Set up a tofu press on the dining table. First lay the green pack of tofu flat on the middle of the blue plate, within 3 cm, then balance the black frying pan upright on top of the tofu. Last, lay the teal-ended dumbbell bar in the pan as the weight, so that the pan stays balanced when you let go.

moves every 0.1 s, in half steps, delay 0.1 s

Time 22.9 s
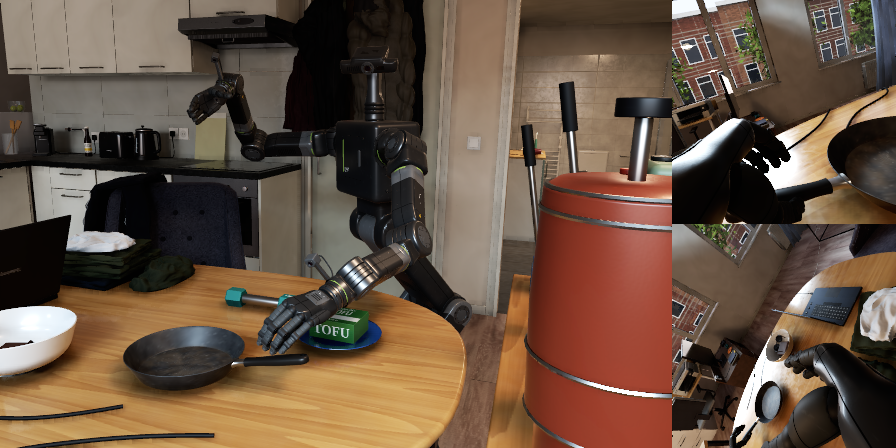C512 R407498671537520410412538472096t515488623i521606624m504606625r487607622l472604602e424535775 L470611497440578480537549579042t515482624i521425625m504424625r487424621l472422609e548583593

R500498504 L480546495
L478536494
L479526492
L479524497
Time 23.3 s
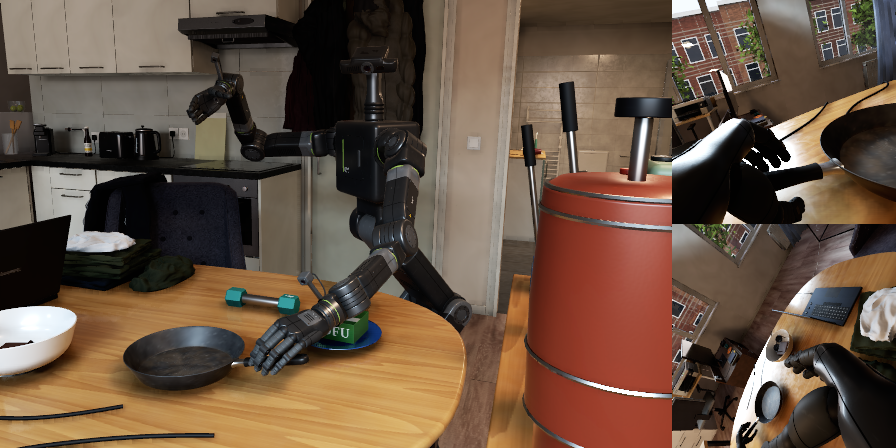C512 R407498671537520410412538472096t515488623i521606624m504606625r487607622l472604602e424535776 L466620496440577479537549579042t515482624i521425625m504424625r487424621l472422609e539582593

L487512498
hold
hold
Lt500498500i500503500m500503500r500502500l500502500
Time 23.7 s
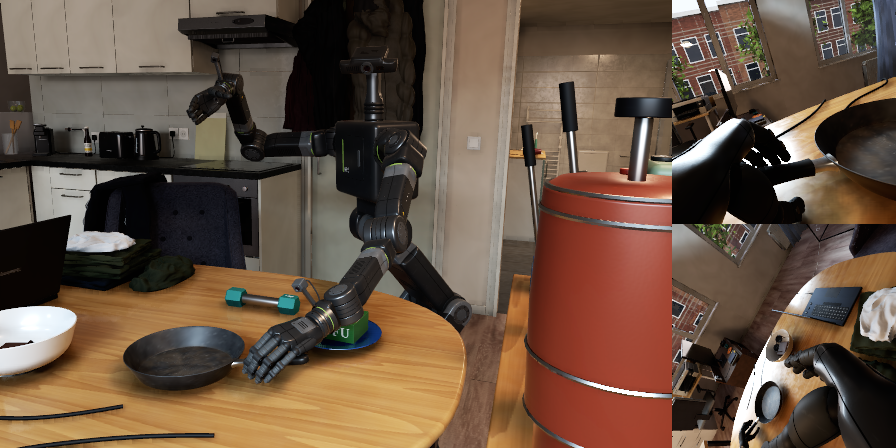C512 R407498671537520410412538472096t515488623i521606624m504606625r487607622l472604602e425535776 L464623495440578479537549579042t515482624i521425625m504424625r487424621l472422609e533578591

Lt500496500i500505500m500505500r500505500l500504500
Ll500504500
Lt500496500i500505500m500505500r500505500l500504500
Lt500497500i500505500m500505500r500505500l500504500
Lt500497500i500505500m500505500r500505500l500505500
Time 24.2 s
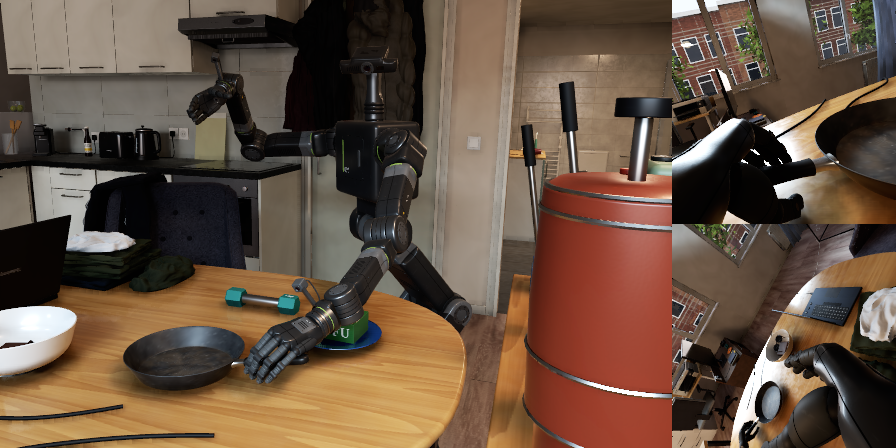C512 R407498671537520410412538472096t515488623i521606624m504606625r487607622l472604602e425535776 L464623495440578479537549579033t515478624i521430625m504430625r487429621l472426609e533578591

Lt500497500i500505500m500505500r500505500l500505500
Lt500497500i500505500m500505500r500505500l500505500
Lt500496500i500505500m500505500r500505500l500506500
Li500505500m500505500r500505500l500506500
